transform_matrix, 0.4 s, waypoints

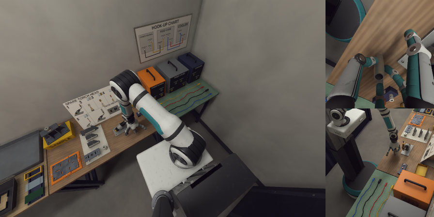R 488 176 57, 0 0 -100, 98 -18 0, 23, tips 0 -20 146, 90 -29 145, 11 15 146, -11 16 146, -89 -29 145. Base. Camera 5 154 1006, 49 -27 -83, -48 -88 0
matrix: 0.176 0.984 -0.002 0.488 0.984 -0.176 -0.002 0.176 -0.003 -0.002 -1.000 0.057; gripper: 0.023; thumb: 0.000 -0.020 0.146; index: 0.090 -0.029 0.145; middle: 0.011 0.015 0.146; ring: -0.011 0.016 0.146; little: -0.089 -0.029 0.145
base: 0.000 0.000 0.000

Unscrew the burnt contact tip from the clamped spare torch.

matrix: 0.177 0.984 0.004 0.489 0.984 -0.177 0.002 0.176 0.002 0.004 -1.000 0.064; gripper: 0.040; thumb: 0.000 -0.028 0.147; index: 0.109 -0.035 0.132; middle: 0.017 0.023 0.146; ring: -0.017 0.023 0.146; little: -0.106 -0.034 0.135
base: 0.001 0.000 0.000
